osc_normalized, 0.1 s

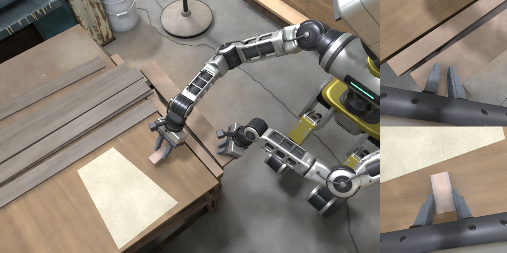R 590 -362 46, 56 2 -83, 4 -100 0, 34. L 417 -237 14, 32 -40 -86, -78 -62 0, 16. Camera 795 121 1133, -28 -40 -87, -75 65 -5

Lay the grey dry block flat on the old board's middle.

[-0.120, -0.064, 0.035, -0.007, -0.006, -0.016, 1.00, 0.000, 0.000, 0.000, 0.000, 0.000, 0.000, 0.71]
